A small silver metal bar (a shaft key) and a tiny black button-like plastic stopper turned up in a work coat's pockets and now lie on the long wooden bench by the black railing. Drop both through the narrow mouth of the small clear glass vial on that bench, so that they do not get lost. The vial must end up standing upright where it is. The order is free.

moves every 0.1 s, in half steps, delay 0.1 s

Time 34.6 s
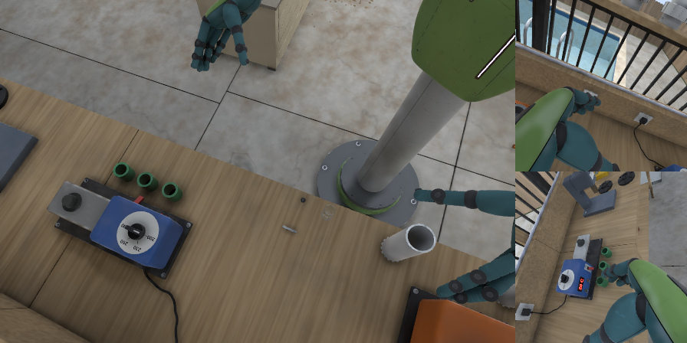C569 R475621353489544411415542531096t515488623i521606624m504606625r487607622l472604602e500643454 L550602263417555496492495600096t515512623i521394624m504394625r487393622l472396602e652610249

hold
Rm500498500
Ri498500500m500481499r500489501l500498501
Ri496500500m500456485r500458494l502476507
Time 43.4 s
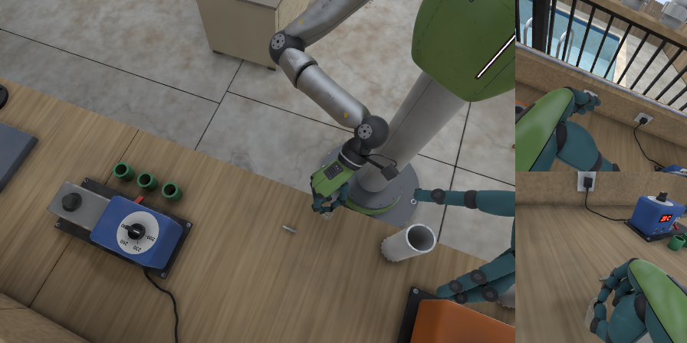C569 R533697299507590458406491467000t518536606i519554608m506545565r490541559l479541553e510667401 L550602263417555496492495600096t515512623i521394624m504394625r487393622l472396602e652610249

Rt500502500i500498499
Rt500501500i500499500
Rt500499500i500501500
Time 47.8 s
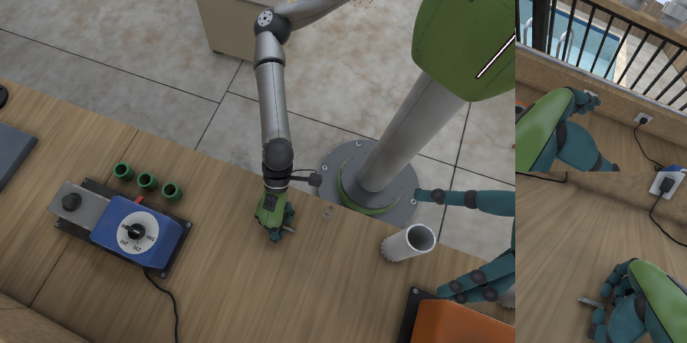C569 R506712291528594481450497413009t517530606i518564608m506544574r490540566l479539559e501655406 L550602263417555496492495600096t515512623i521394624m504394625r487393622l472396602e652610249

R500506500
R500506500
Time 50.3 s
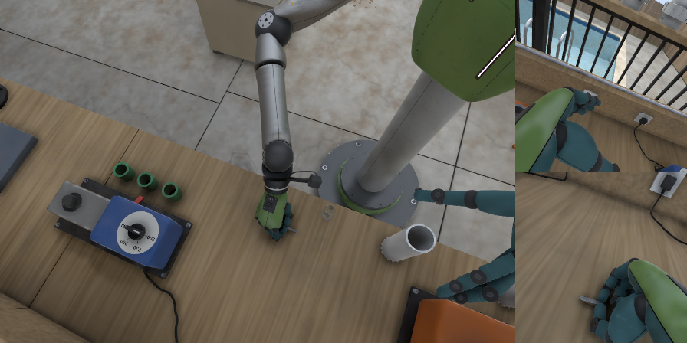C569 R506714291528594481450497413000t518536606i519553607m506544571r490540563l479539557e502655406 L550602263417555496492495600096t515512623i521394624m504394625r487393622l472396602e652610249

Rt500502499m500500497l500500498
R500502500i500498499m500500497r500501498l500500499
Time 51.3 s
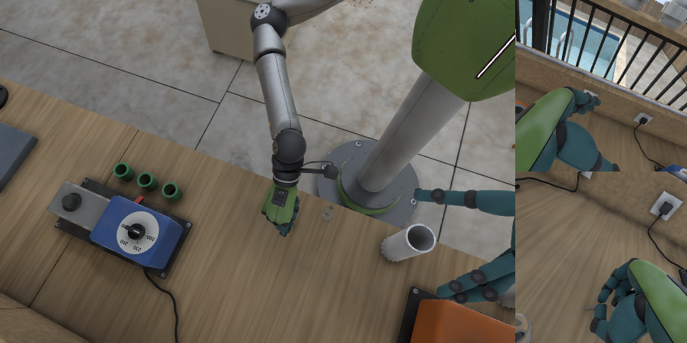C569 R510701292516598485458493410000t518536606i519553608m507544568r490541560l479540554e499649406 L550602263417555496492495600096t515512623i521394624m504394625r487393622l472396602e652610249

R529464507506482528500e492466486
R529468507508482527500
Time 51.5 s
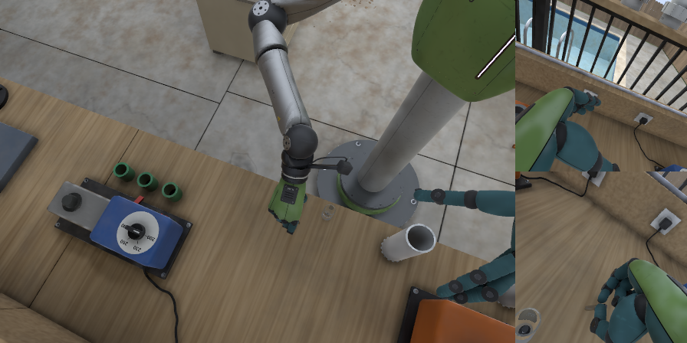C569 R513695293504599488467490406000t518536606i519553608m507544568r490541560l479540554e497644404 L550602263417555496492495600096t515512623i521394624m504394625r487393622l472396602e652610249

R528470505507482530500
R528474505507482530500
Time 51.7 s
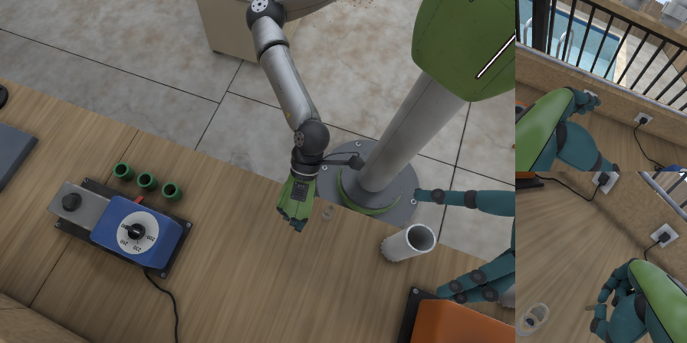C569 R516692294493599491474489404000t518536606i519553608m507544568r490541560l479540554e497641402 L550602263417555496492495600096t515512623i521394624m504394625r487393622l472396602e652610249

R529476507508482527500
R529476507506482528500
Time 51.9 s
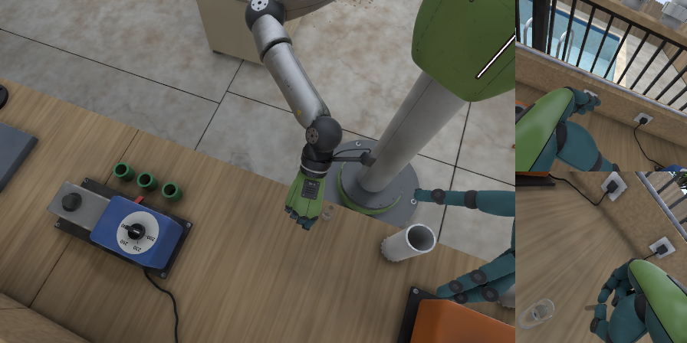C569 R519689294483598492482489402000t518536606i519553608m507544568r490541560l479540554e497638400 L549602263417555496492495600096t515512623i521394624m504394625r487393622l472396602e652610249

R529482507507484530500
R528484505507484530500
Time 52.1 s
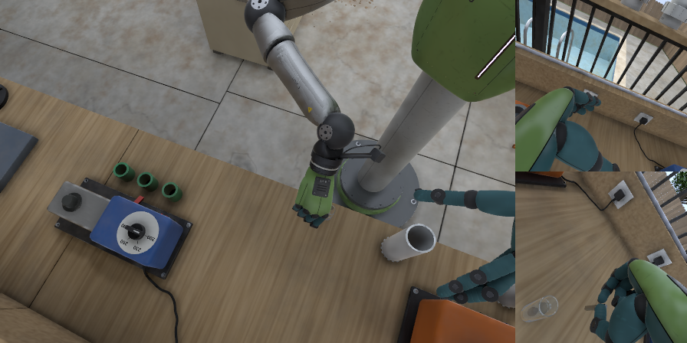C569 R521686295472596493490490401000t518536606i519553608m507544568r490541560l479540554e497636398 L550602263417555496492495600096t515512623i521394624m504394625r487393622l472396602e652610249

R527486506506482528500
R527488506506482528500
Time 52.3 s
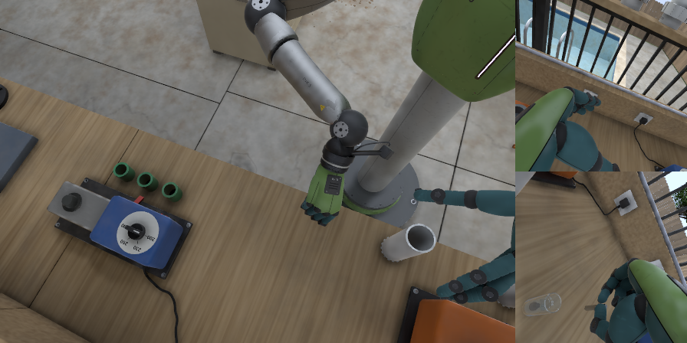C569 R523685296464593493496491401000t518536606i519553608m507544568r490541560l479540554e497635397 L550602263417555496492495600096t515512623i521394624m504394625r487393622l472396602e652610249

R527494506506484528500
R524498505508484527500e506480473
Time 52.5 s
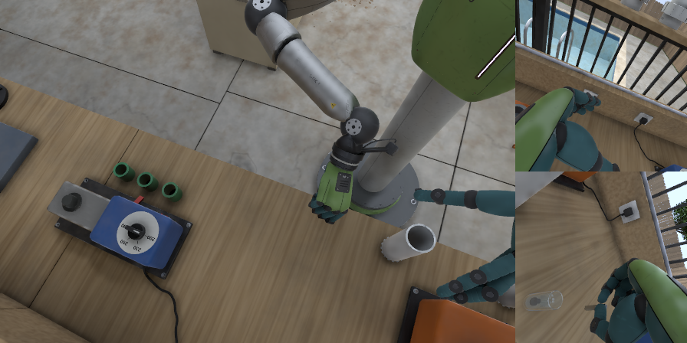C569 R527683297453588492505493400000t518536606i519553608m507544568r490541560l479540554e498633393 L549602263417555496492496600096t515512623i521394624m504394625r487393622l472396602e652610249

R520502506507486525500e506482478
R515506504504488520500
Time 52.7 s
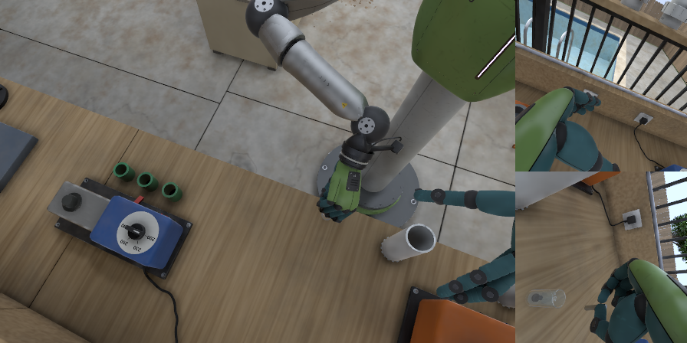C569 R529683297444583491512497401000t518536606i519553608m507544568r490541560l479540554e499631391 L550602263417555496492495600096t515512623i521394624m504394625r487393622l472396602e652610249

R512512501502492514500
R507514501501494508500
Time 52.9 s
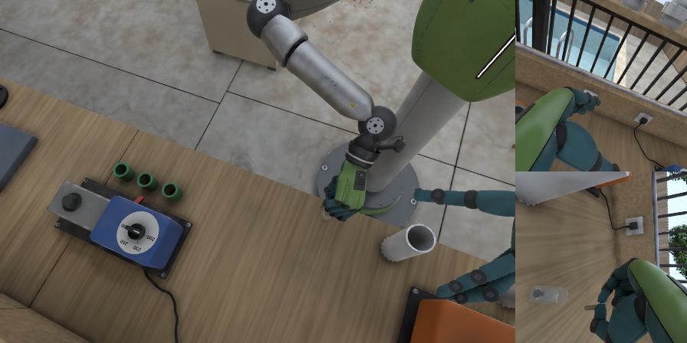C569 R530684298439579489516499401000t518536606i519553608m507544568r490541560l479540554e499631389 L550602263417555496492496600096t515512623i521394624m504394625r487393622l472396602e652610249

R504514500502498504500
hold
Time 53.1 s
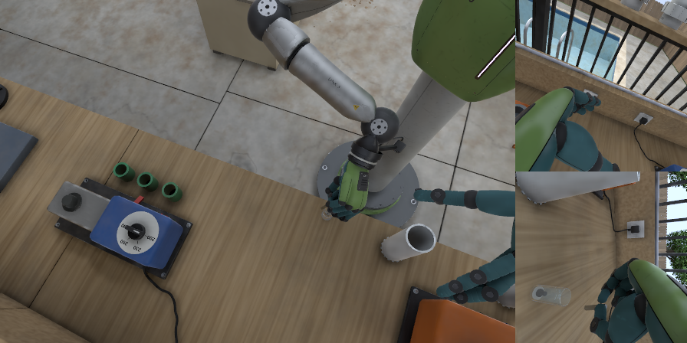C569 R531685298438577489517500402000t518536606i519553608m507544568r490541560l479540554e499631389 L550602263417555496492495600096t515512623i521394624m504394625r487393622l472396602e652610249

R500502500500500500500
hold
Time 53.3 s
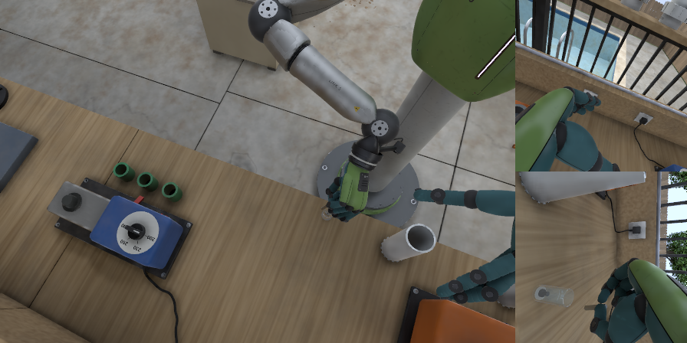C569 R531686297437577489517500402000t518536606i519553608m507544568r490541560l479540554e500632389 L550602263417555496492495600096t515512623i521394624m504394625r487393622l472396602e652610249

hold
R509502500500500491500
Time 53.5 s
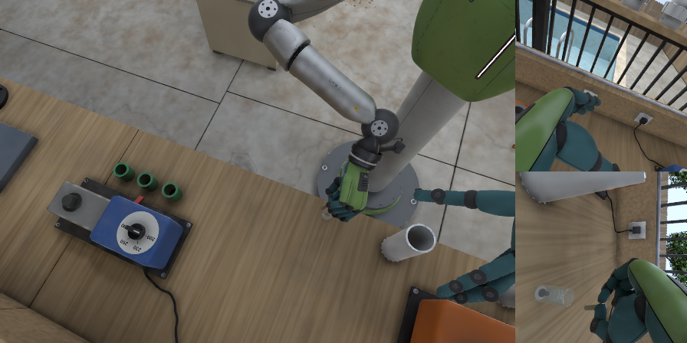C569 R531686298437577489518500402000t518536606i519553608m507544568r490541560l479540554e500632389 L550602263417555496492496600096t515512623i521394624m504394625r487393622l472396602e652610249

R517506504501500482500
R515510504500500476500
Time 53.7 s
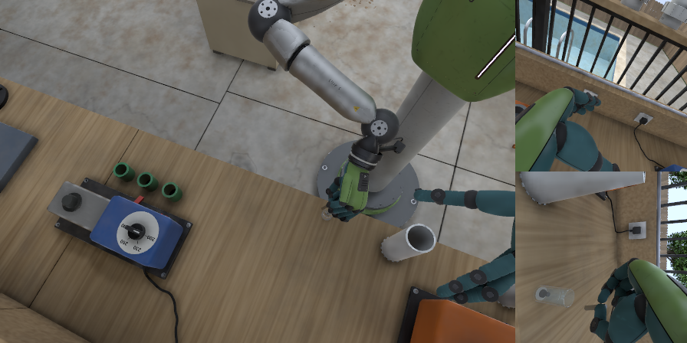C569 R532686298440580489517500402000t518536606i519553608m507544568r490541560l479540554e499633390 L550602263417555496492495600096t515512623i521394624m504394625r487393622l472396602e652610249

R512516501501500471500
R507524501500500480500
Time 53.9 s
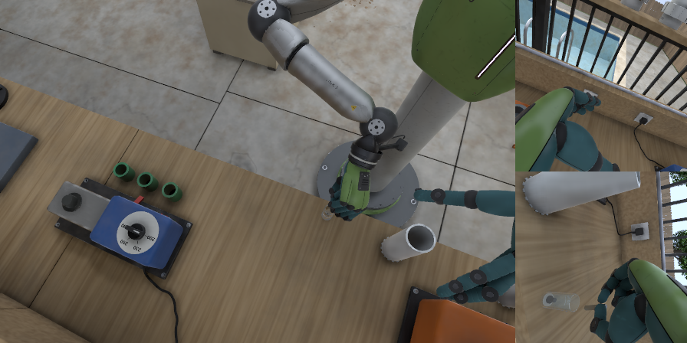C569 R534687298446583489517499402000t518536606i519553608m507544568r490541560l479540554e499633391 L550602263417555496492495600096t515512623i521394624m504394625r487393622l472396602e652610249

R503530501
R500528500499500498500
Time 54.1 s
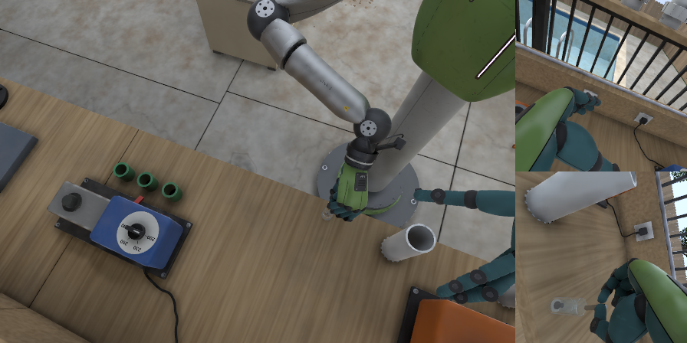C569 R535691298453588489517497402000t518536606i519553608m507544568r490541560l479540554e499637393 L550602263417555496492495600096t515512623i521394624m504394625r487393622l472396602e652610249

R500522500e502506499
R498512501
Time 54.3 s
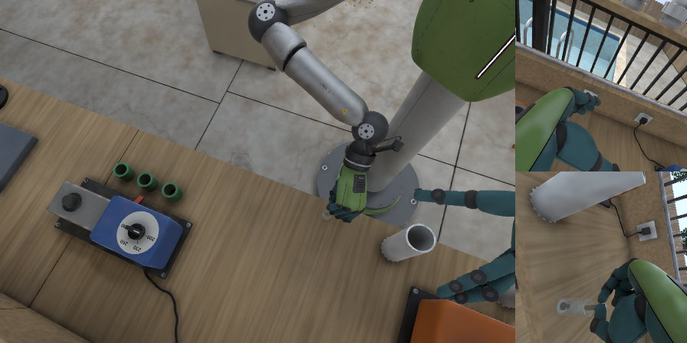C569 R535694298454588489517497401000t518536606i519553608m507544568r490541560l479540554e499638393 L550602263417555496492495600096t515512623i521394624m504394625r487393622l472396602e652610249

hold
hold
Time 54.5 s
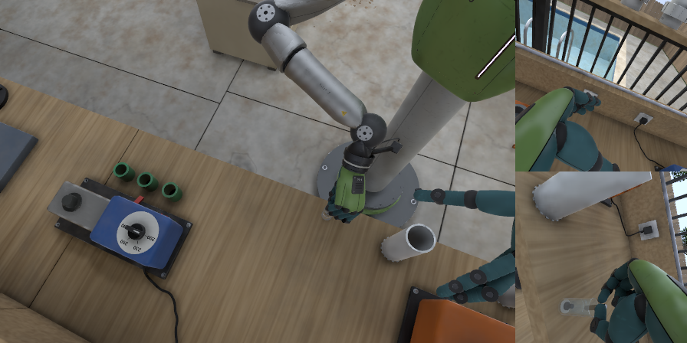C569 R535695298454588489517497401000t518536606i519553608m507544568r490541560l479540554e499638393 L550602263417555496492495600096t515512623i521394624m504394625r487393622l472396602e652610249

hold
Rt500501500
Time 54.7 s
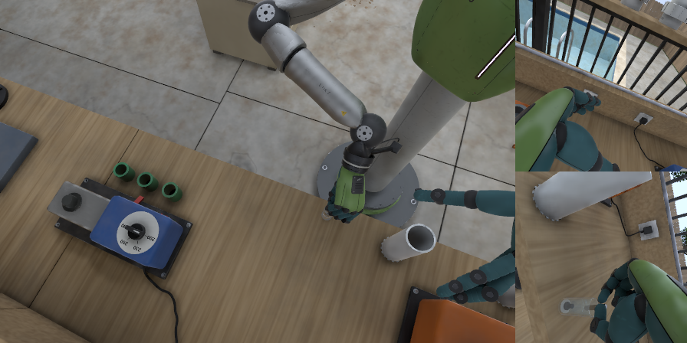C569 R535695298454588489517497401000t518536606i519553608m507544568r490541560l479540554e499638393 L550602263417555496492495600096t515512623i521394624m504394625r487393622l472396602e652610249

R500498500t499500500i500499500
R500496500t500499500i500501500
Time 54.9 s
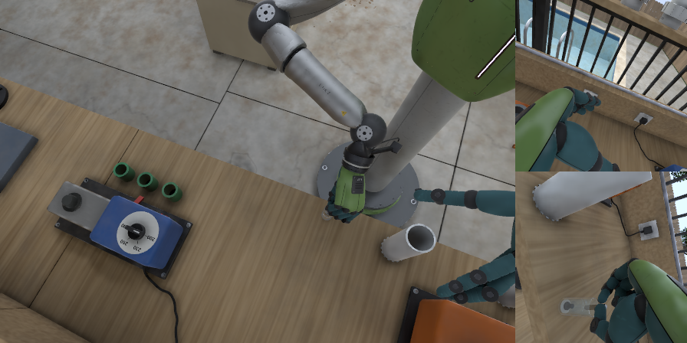C569 R535695298454588489517497402000t517536606i519553608m507544568r490541560l479540554e499638393 L550602263417555496492495600096t515512623i521394624m504394625r487393622l472396602e652610249

R500492500t500498500i499502500
R500482500t500497500i499504500
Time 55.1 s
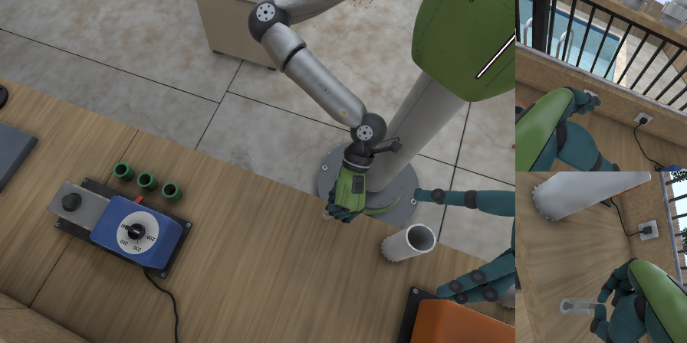C569 R535694298454588489517497402000t517535606i519554608m507544568r490541560l479540554e499637393 L550602263417555496492495600096t515512623i521394624m504394625r487393622l472396602e652610249

R501468502t500492502i499511500m500500502r500500502l500500502
R504448509t499488501i498515500m500501503r500499504l500500503
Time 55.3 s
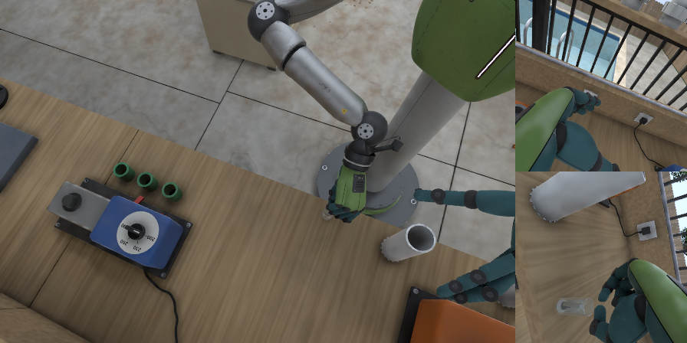C569 R535690299454588489517497402005t517532607i518558608m507544568r490541561l479540555e498635393 L550602263417555496492495600096t515512623i521394624m504394625r487393622l472396602e652610249

R507432521t499486501i498517500m500501503r500499505
R510426533t498491500i498512500m500500504r500500502l500500502e487452515
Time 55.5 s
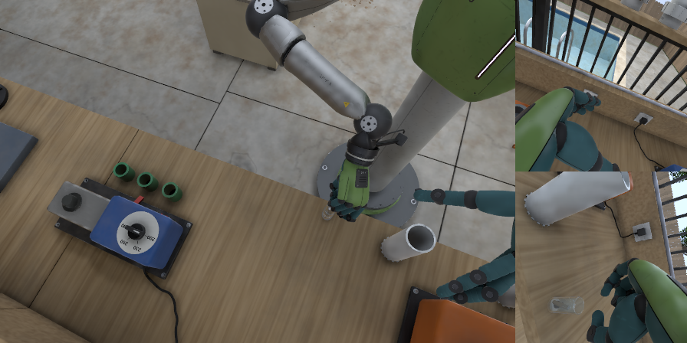C569 R536683301454588489517497402020t516522607i517570608m507544571r490540564l478540557e497632394 L550602263417555496492495600096t515512623i521394624m504394625r487393622l472396602e652610249

R514426542t499495499r500500502l500500502
R517438543m500499502
